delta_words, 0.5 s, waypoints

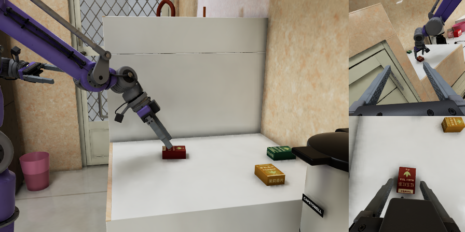R -21 315 923, 57 82 2, 3 0 -100, 66. L -424 127 1110, 95 11 -28, -30 34 -89, 80. Camera 370, 0 25 97, 100 0 0

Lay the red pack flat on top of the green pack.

R right 15 down 33 away 1 tipaway 0 close 9
